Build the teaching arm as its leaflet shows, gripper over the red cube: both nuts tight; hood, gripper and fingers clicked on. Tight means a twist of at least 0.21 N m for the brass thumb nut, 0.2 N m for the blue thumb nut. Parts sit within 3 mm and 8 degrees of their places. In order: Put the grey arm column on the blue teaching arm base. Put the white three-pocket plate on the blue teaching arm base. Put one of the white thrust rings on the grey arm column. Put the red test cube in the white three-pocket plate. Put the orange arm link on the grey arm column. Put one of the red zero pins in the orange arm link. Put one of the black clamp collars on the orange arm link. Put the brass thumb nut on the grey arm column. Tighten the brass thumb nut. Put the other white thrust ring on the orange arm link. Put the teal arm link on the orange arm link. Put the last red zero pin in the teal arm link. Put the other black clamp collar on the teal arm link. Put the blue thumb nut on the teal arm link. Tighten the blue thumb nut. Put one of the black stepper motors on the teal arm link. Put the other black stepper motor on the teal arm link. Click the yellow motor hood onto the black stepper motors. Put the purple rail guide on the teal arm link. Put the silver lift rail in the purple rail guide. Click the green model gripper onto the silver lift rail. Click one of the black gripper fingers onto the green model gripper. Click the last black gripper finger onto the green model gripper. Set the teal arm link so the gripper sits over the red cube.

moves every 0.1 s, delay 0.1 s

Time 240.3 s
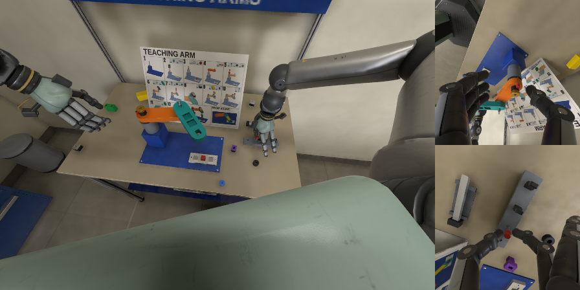C560 R548653351500600500539500408013t500485645i523600632m500515646r477603629e605543323 L405594332537591517457500590065t500542645i523460647m500460647r477460647e363522245

Rt500505500m500496500
Rt500503499m500495498
Rt500508496i500499500m500486494r500496503
Rt500513493i500497503m500478488r500494505
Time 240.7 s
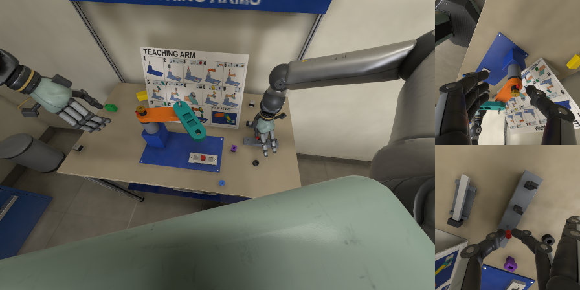C560 R548653351500600500539500408008t500488645i523600632m500514647r477603629e605543323 L405594332537591517457500590065t500542645i523460647m500460647r477460647e363522245

Rt500514492i500494505m500477488r500494505
R500496499t500514493i500494504m500477489r500494505
R500492499i500494504r500494505
R500487499t500511495i500495503m500481491r500493505
